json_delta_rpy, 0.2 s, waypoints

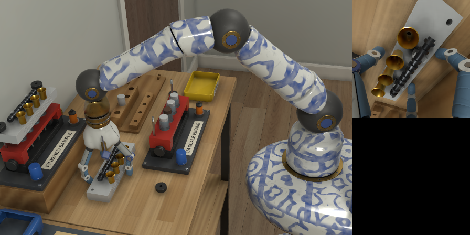R 567 201 19, 0 0 -100, 100 0 0, 97, tips 0 -60 146, 47 28 146, -47 28 146. Base. Camera 105 1057 872, 24 -77 -60, -96 -26 -5

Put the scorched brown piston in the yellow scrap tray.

{"arm": {"position": {"x": 0.1, "y": 0.0, "z": 0.1}, "grip": 0.69, "thumb": {"thumb_x": 0.0, "thumb_y": 2.5, "thumb_z": 0.3}, "index": {"index_x": 1.9, "index_y": 0.1, "index_z": 0.0}, "middle": {"middle_x": -1.8, "middle_y": 0.8, "middle_z": -0.2}}}
